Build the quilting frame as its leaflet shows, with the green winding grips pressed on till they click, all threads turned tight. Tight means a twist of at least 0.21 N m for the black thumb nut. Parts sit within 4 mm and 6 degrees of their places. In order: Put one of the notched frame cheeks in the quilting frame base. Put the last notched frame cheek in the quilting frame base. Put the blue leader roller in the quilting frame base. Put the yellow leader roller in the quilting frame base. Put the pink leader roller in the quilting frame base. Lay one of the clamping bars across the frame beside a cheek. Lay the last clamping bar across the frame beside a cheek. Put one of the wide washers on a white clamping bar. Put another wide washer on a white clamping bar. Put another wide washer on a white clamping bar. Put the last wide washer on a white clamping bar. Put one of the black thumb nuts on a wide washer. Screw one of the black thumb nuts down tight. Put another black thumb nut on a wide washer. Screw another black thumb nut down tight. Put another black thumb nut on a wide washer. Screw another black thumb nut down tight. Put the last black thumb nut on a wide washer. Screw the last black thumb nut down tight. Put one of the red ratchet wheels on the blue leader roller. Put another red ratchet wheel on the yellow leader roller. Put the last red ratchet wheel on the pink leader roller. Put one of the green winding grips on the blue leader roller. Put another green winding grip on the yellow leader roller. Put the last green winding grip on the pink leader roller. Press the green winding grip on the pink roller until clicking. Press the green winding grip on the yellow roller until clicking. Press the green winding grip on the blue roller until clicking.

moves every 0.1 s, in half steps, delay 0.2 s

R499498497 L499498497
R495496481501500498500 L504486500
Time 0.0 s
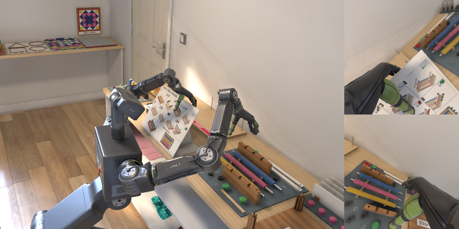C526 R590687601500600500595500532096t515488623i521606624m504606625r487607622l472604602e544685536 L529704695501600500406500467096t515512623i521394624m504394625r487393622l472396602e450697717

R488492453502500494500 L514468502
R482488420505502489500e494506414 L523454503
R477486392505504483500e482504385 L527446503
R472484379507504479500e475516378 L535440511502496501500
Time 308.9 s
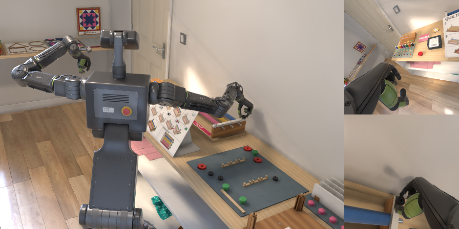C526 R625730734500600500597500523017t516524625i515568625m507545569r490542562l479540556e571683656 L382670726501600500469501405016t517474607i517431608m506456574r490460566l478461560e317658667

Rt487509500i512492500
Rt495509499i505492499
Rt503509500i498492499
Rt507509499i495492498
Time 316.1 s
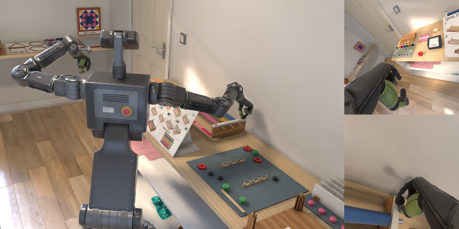C526 R625730734500600500597500523012t508528625i519563626m507545569r490542562l479540556e571683656 L382670726501600500469501405016t517474607i517431608m506456574r490460566l478461560e317658667

Rt503498500i498502500
Rt502496500i499504500
Rt498497499i501503499
R498498498t492499499i508501499
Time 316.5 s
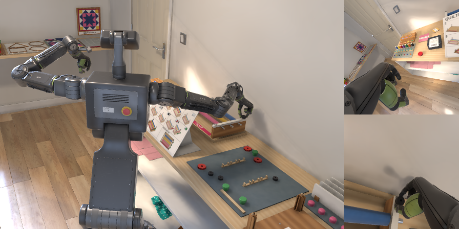C526 R625730734500600500597500523015t515526625i515566626m507545569r490542562l479540556e571683656 L382670726501600500469501405016t517474607i517431608m506456574r490460566l478461560e317658667

Rt485504500i513497500
Rt484508500i515493500
Rt490509500i509492500
Rt498509500i502492499
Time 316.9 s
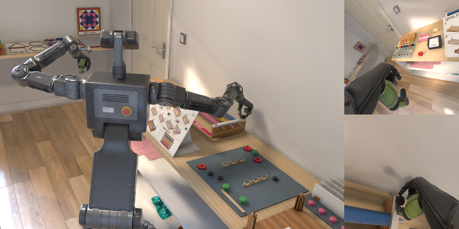C526 R625730734500600500597500523015t505525625i525566625m507545569r490542562l479540556e571683657 L382670726501600500469501405016t517474607i517431608m506456574r490460566l478461560e317658667

Rt505508500i496492499
Rt507508499i495492498
Rt507505500i496495499
Rt507504500i496496499
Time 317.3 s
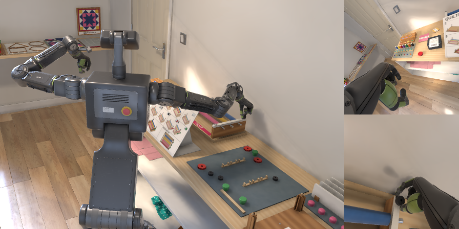C526 R625730734500600500597500523003t499533625i529557625m507545569r490542562l479540556e571683656 L382670726501600500469501405016t517474607i517431608m506456574r490460566l478461560e317658667

Rt508504500i495497499
Rt510503499i494498498
Rt512503499i494498498
Rt512504499i493497498
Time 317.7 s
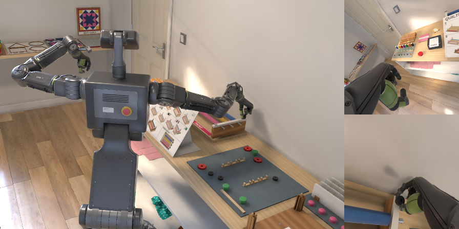C526 R625730734500600500597500523005t501532625i526559626m507545569r490542562l479540556e571683656 L382670726501600500469501405016t517474607i517431608m506456574r490460566l478461560e317658667

Rt512506498i494496498
Rt511507498i495494498
hold
Rt504499500i498501500
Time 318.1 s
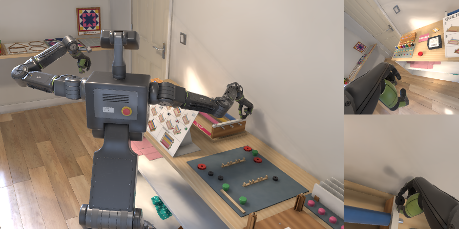C526 R625730734500600500597500523012t511527625i518564625m507545569r490542562l479540556e571683657 L382670726501600500469501405016t517474607i517431608m506456574r490460566l478461560e317658667

Rt501496500i498504500
Ri499504500
Rt494498500i505502500
Rt488502500i512498500
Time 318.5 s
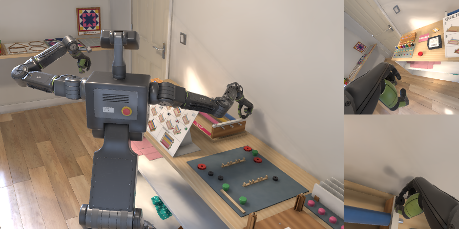C526 R625730734500600500597500523015t516526625i515566626m507545569r490542562l479540556e571683657 L382670726501600500469501405016t517474607i517431608m506456574r490460566l478461560e317658667

Rt483507500i515494500
Rt487509500i512492500
Rt495509499i505492499
Rt503509499i498492498
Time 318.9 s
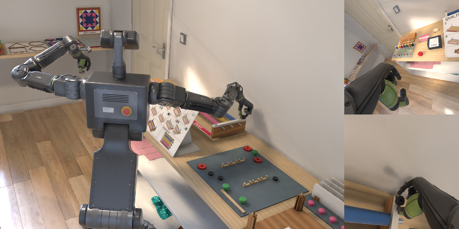C526 R625730734500600500597500523013t502527625i528565626m507545569r490542562l479540556e571683657 L382670726501600500469501405016t517474607i517431608m506456574r490460566l478461560e317658667

Rt507508499i495492498
Rt507506500i495495499
Rt507505500
Rt508504500i496497499
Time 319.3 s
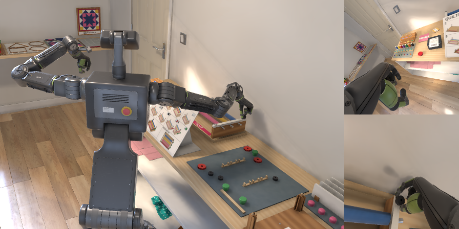C526 R625731734500600500597500523003t500533624i529557625m507545569r490542562l479540556e571683656 L382670726501600500469501405016t517474607i517431608m506456574r490460566l478461560e317658667

Rt509504499i495498498
Rt511504499i494498498
Rt511505498i493498498
Rt511506498i493497498
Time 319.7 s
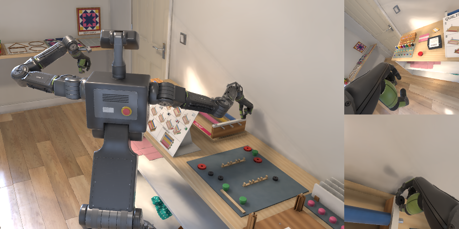C526 R625730734500600500597500523007t503530625i526559625m507545569r490542562l479540556e571683657 L382670726501600500469501405016t517474607i517431608m506456574r490460566l478461560e317658667

Rt510507498i493495498
Rt509508498i496494499
Rt504501500i497501501
Rt502497500i499503500
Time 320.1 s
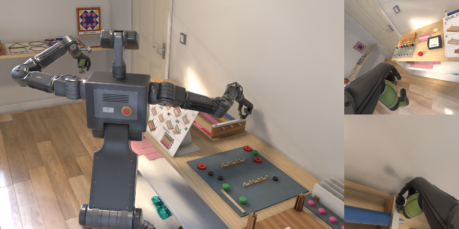C526 R625731734500600500597500523012t513527625i516564625m507545569r490542562l479540556e571683657 L382670727501600500469501405016t517474607i517431608m506456574r490460566l478461560e317658667

Rt500496500i499504500
Rt497497499i503503499
Rt490500500i509500500
Rt484505500i514496500
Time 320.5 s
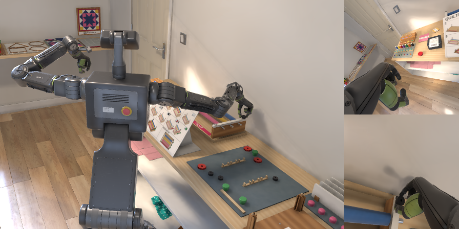C526 R625730734500600500597500523017t516524625i515567626m507545569r490542562l479540556e571683656 L382670726501600500469501405016t517474607i517431608m506456574r490460566l478461560e317658667

Rt484508500i514493500
Rt492509500i508492500
Rt500509500i501492499
Rt506509499i496491498
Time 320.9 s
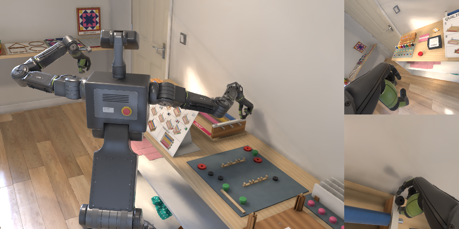C526 R625730734500600500597500523010t499529625i530563626m507545569r490542562l479540556e571683657 L382670726501600500469501405016t517474607i517431608m506456574r490460566l478461560e317658667

Rt507508499i495492498
Rt508505500i496496499
Ri496498499
Rt509504500i495498499
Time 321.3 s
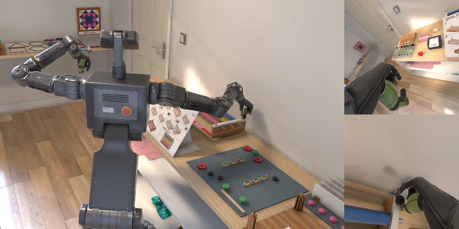C526 R625730734500600500597500523003t500533624i529556625m507545569r490542562l479540556e571683656 L382670726501600500469501405016t517474607i517431608m506456574r490460566l478461560e317658667

Rt510504499i494499498
Rt511504498i493498498
Rt512505498i493497498
Rt511506498i493496498
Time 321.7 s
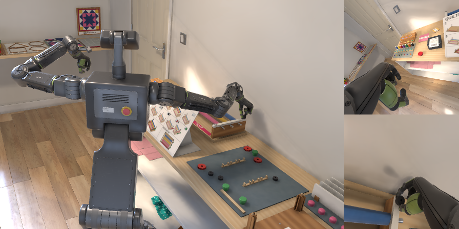C526 R625730734500600500597500523008t504530625i524560625m507545569r490542562l479540556e571683657 L382670726501600500469501405016t517474607i517431608m506456574r490460566l478461560e317658667

Rt510507499
Ri498494499
Rt504499500i499503501
Rt502496499i499505500
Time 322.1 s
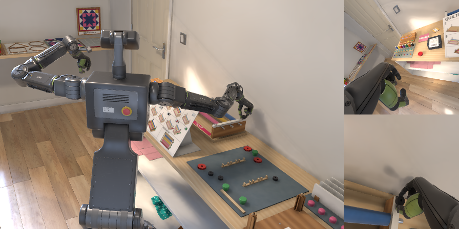C526 R625731734500600500597500523012t512527625i516563625m507545569r490542562l479540556e571683656 L382670726501600500469501405016t517474607i517431608m506456574r490460566l478461560e317658667

Rt500496500i500504500
Rt493498500i506502500
R498498498t487503500i513497500
Rt484508500i516493500
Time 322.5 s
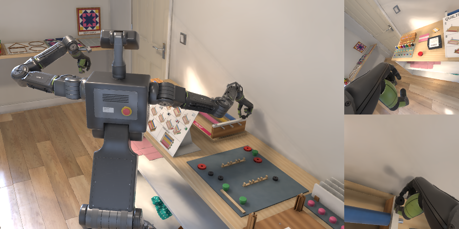C526 R625730734500600500597500523018t515523624i515568625m507545569r490542562l479540556e571683657 L382670726501600500469501405016t517474607i517431608m506456574r490460566l478461560e317658667

Rt489509500i511492500
Rt496509500i503492499
Rt504509499i497492498
Rt506509499i494492498
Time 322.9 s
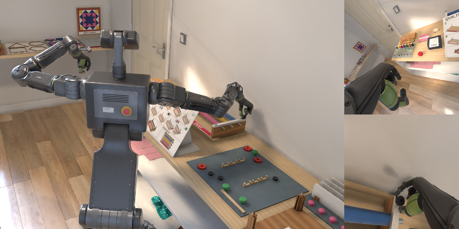C526 R625730734500600500597500523008t498530625i532561626m507545569r490542562l479540556e571683657 L382670726501600500469501405016t517474607i517431608m506456574r490460566l478461560e317658667

Rt508506500i496495499
Rt507504500i496497499
Rt508504500i496498499
Rt509504499i494498498
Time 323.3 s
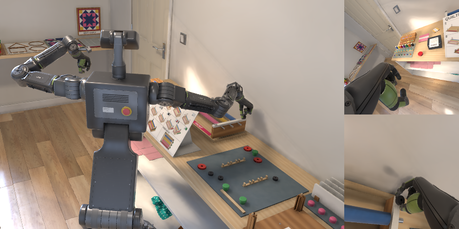C526 R625731734500600500597500523003t500533625i528557625m507545569r490542562l479540556e571683656 L382670726501600500469501405016t517474607i517431608m506456574r490460566l478461560e317658667

Rt511504498i494498498
Rt511504498i493498498
Rt512505498i494496498
Rt510507499i494495499
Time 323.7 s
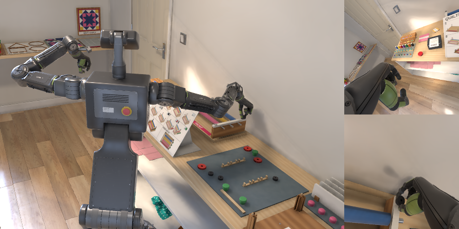C526 R625731734500600500597500523009t505529625i523561625m507545569r490542562l479540556e571683657 L382670726501600500469501405016t517474607i517431608m506456574r490460566l478461560e317658667

Rt509508499
Rt505500500i498501500
Rt503497500i499504500
Rt501496499i499504499
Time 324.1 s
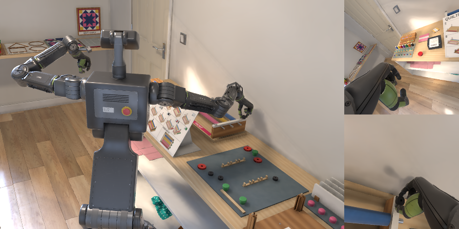C526 R625731734500600500597500523012t514527625i515564626m507545569r490542562l479540556e571683656 L382670726501600500469501405016t517474607i517431608m506456574r490460566l478461560e317658667

Rt496497500i504503500
Rt488501500i510499500
Rt484506500i515495500
Rt485508500i513492500
